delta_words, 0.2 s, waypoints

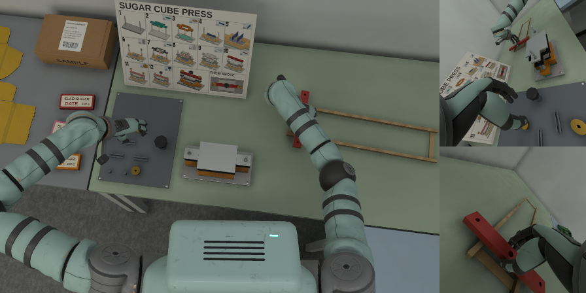R 269 1209 468, 0 100 0, 98 0 -19, 21, tips 13 21 104, 20 54 105, 5 54 105. L -250 1091 367, 0 100 0, -84 0 -54, 36, tips 13 -15 104, 20 -64 105, 5 -64 105. Base. Camera 1234, 0 96 29, 100 0 0

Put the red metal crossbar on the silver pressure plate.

R left 3 up 19 near 1 ccw 1 close 15t502520494i499490497m500490496 L right 0 open 1t500501500i500500500m500500500 B500500500
